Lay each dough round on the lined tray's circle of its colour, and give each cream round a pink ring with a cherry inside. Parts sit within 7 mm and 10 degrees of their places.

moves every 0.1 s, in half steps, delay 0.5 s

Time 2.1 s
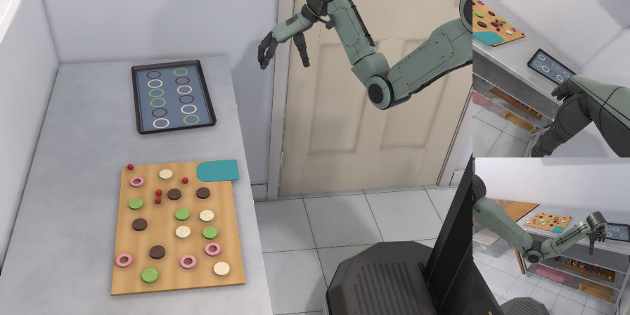C542 R537720611500600500400500497115t519487648i527625649m505626650r484626645e604704552

hold
hold
hold
hold
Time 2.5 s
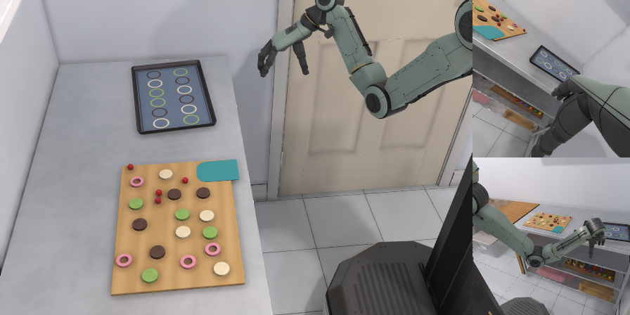C542 R537725611500600500400500497115t519487648i527625649m505626650r484626645e604711552

Ri499500500m500494500r500499500
Ri496500500m500466495r500479501
Ri494500500m501437471r500444487
Ri494500499m502441450r502428452
Rm503467450r503452441
Rm502490470r502482456
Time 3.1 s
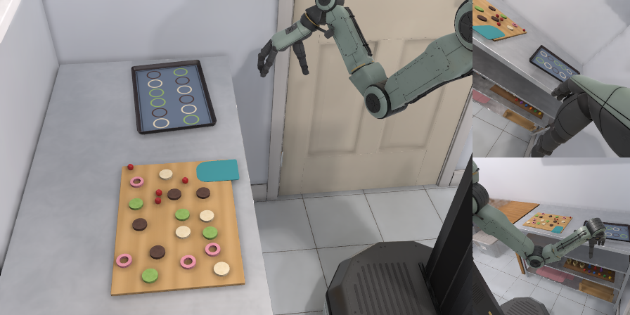C542 R537725611500600500400500497115t519487648i527625649m505625650r484626645e604710552

hold
Rr500499492
Rt500501500i499500500m500500499
R496500493t500504501i500497500
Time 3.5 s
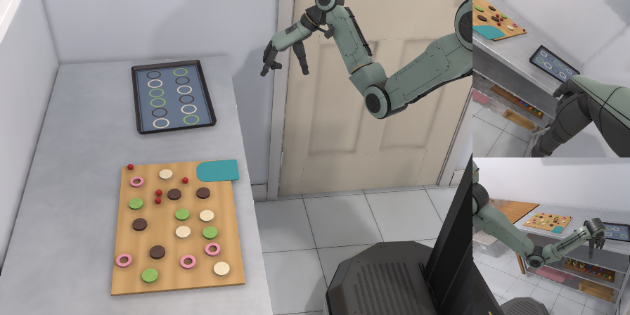C542 R537725611500600500400500497084t519487647i521622649m507557609r485555613e604710552

R492502485t500508501i500494500
R487502472500502500500t500510501i500491500
R480502460500504500500t500510500i500491499
R470504446500504500500t500510500i500490500
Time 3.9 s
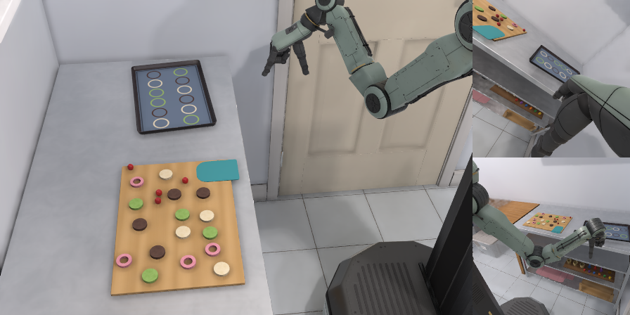C542 R537725611500600500400500497080t519487648i520620650m508552590r486548582e604710552

R464506433500504500500t500510500i500490496
R460504422500504502500t500509499i500490490
R456506414500504502500t500510493i501490485
R453506411500504500500t501511486i502491485
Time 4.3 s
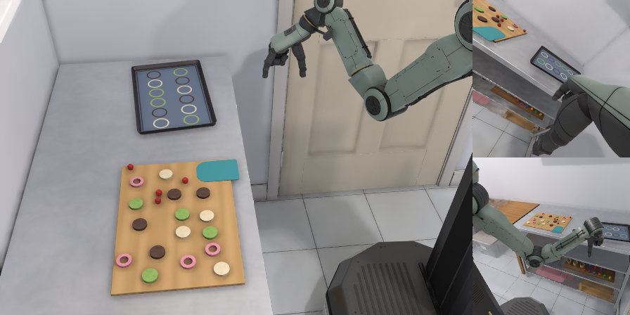C542 R535725606500600500400500498066t520497649i520611650m508553590r486548580e603712548

R453506411t501510484i501497492
R453506413498504500500t501505490i501498496
R453508411499504502500t501504494i500501500
R453506411500504502500t500501500i500499499m500500498r500501498
